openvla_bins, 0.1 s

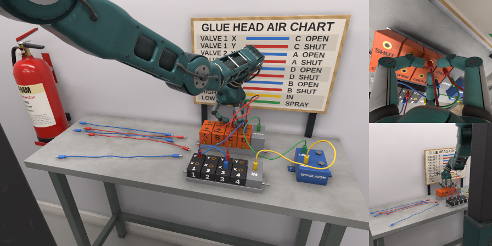R 175 -3 901, 20 81 55, 94 0 -34, 29, tips 0 -22 137, 19 11 137, -20 11 137. Base. Camera 534, -5 -87 -48

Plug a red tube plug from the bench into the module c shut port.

128 124 126 128 128 128 76 128 124 129 132 130 129 123 131 129 128 128 128
